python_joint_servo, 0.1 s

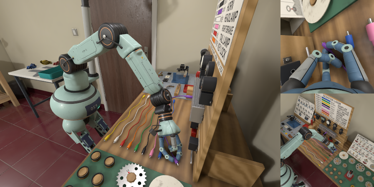R joints 7 52 84 -86 31 -55, 647 -213 831, 41 -58 -70, -39 59 -71, 18, tips 0 28 102, 11 -1 143, -12 0 144. Torso joints 268. Base. Camera 658 -554 1305, -35 80 -48, 92 38 -4
arm.servo_j([0.115, 0.908, 1.464, -1.497, 0.549, -0.960])
arm.gripper.move(0.018)
arm.move_thumb(0.000, 0.028, 0.102)
arm.move_index(0.011, -0.001, 0.143)
arm.move_middle(-0.012, 0.000, 0.144)
torso.move(0.268)
base.move(0.000, 0.000, 0.000)

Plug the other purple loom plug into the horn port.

arm.servo_j([0.115, 0.909, 1.462, -1.497, 0.550, -0.961])
arm.gripper.move(0.015)
arm.move_thumb(0.000, 0.028, 0.101)
arm.move_index(-0.009, -0.003, 0.131)
arm.move_middle(0.008, -0.004, 0.132)
